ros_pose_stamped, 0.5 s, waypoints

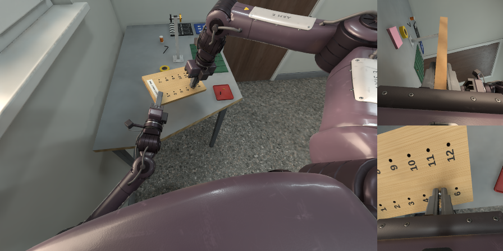R 587 -181 141, 21 22 -95, 13 -97 -19, 4. L 550 -25 147, 92 -37 13, -22 -21 95, 16. Camera 123 -21 566, 52 -15 -84, -29 -96 0
right_pose: {position: {x: 0.5872, y: -0.1812, z: 0.1408}, orientation: {x: -0.987, y: -0.056, z: -0.113, w: 0.104}}
right_gripper: {position: 0.0037}
left_pose: {position: {x: 0.5503, y: -0.0251, z: 0.1470}, orientation: {x: 0.592, y: 0.290, z: 0.505, w: 0.557}}
left_gripper: {position: 0.0159}

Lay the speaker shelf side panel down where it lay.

right_pose: {position: {x: 0.5775, y: -0.1844, z: 0.1743}, orientation: {x: -0.989, y: -0.048, z: -0.133, w: 0.039}}
right_gripper: {position: 0.0004}
left_pose: {position: {x: 0.5498, y: -0.0244, z: 0.1488}, orientation: {x: 0.584, y: 0.290, z: 0.506, w: 0.565}}
left_gripper: {position: 0.0000}
